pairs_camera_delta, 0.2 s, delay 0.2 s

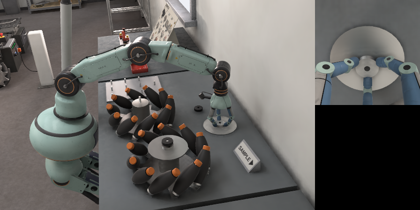R 283 78 1557, 6 86 51, 87 -30 40, 37, tips 0 -26 146, 22 14 146, -23 14 145. Base. Camera 895, -7 -86 -51

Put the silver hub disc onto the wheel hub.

position x=-25 y=-52 z=-28 grip=-15 thumb thumb_x=+0 thumb_y=+11 thumb_z=-5 index index_x=-11 index_y=-8 index_z=-5 middle middle_x=+12 middle_y=-8 middle_z=-5 | base forward=+0 left=+0 turn_left=+0.0
